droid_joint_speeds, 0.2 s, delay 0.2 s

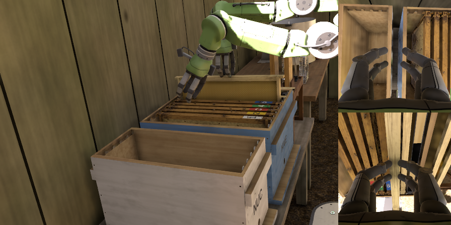R joints -14 6 75 14 40 -118 144, 564 -74 909, -1 0 -100, 0 -100 0, 11, tips 18 -12 145, 18 15 145, -18 15 146, -18 -15 145. L joints 14 -24 72 62 37 -97 106, 576 291 936, 50 0 -87, 0 -100 0, 30, tips 18 23 147, 18 -23 146, -18 -23 147, -18 23 146. Torso joints 736. Base. Camera 73 1298 1276, 47 -82 -33, -88 -46 -13

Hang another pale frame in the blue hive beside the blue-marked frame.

[0.00, 0.09, -0.38, 0.02, -0.19, 0.39, -0.19, 1.00, 0.000, 0.000, 0.000, 0.000, 0.000, 0.000, 0.000, 0.000, 0.000, 0.000, 0.000, 0.000, 0.00, 0.00, 0.00, 0.00, 0.00, 0.00, 0.00, 0.76, 0.000, 0.000, 0.000, 0.000, 0.000, 0.000, 0.000, 0.000, 0.000, 0.000, 0.000, 0.000, 0.000, 0.000, 0.000, 0.00]
